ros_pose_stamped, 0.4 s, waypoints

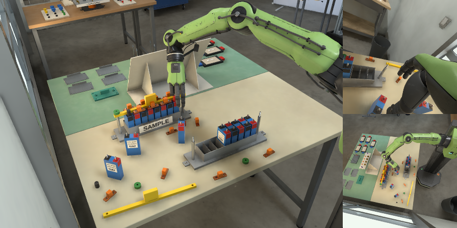R 407 -546 217, -2 6 -100, 33 94 5, 75, tips 15 2 125, 24 91 126, 7 91 125, -10 40 66. Base. Camera 686 395 879, -20 -77 -60, -96 27 -4
pose: {position: {x: 0.4066, y: -0.5461, z: 0.2169}, orientation: {x: -0.165, y: -0.986, z: -0.026, w: 0.015}}
gripper: {position: 0.0745}
thumb: {thumb_x: 0.0152, thumb_y: 0.0017, thumb_z: 0.1245}
index: {index_x: 0.0241, index_y: 0.0910, index_z: 0.1256}
middle: {middle_x: 0.0067, middle_y: 0.0915, middle_z: 0.1250}
ring: {ring_x: -0.0100, ring_y: 0.0401, ring_z: 0.0660}
base: {forward: 0.0000, left: 0.0000, turn_left: 0.000}

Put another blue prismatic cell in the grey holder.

pose: {position: {x: 0.4059, y: -0.5484, z: 0.1179}, orientation: {x: -0.170, y: -0.985, z: -0.021, w: 0.011}}
gripper: {position: 0.0748}
thumb: {thumb_x: 0.0151, thumb_y: 0.0014, thumb_z: 0.1245}
index: {index_x: 0.0241, index_y: 0.0909, index_z: 0.1256}
ring: {ring_x: -0.0099, ring_y: 0.0401, ring_z: 0.0661}
